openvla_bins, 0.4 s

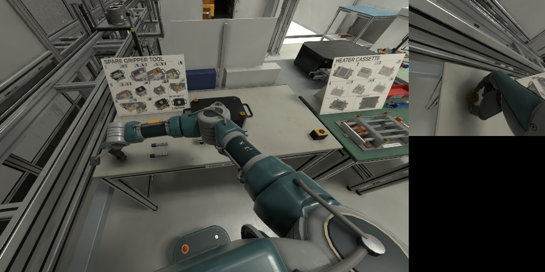R -390 93 627, -1 61 79, -92 -31 23, 20, tips 15 22 124, 15 70 126, 6 44 74, -10 40 66, -22 39 59. Base. Head -17 52. Camera 1421, 0 -61 -79

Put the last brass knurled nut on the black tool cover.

128 129 130 128 128 128 30 128 131 128 128 123 128 128 128 128 128 128 128 128 128 128 128 128 128 128 128
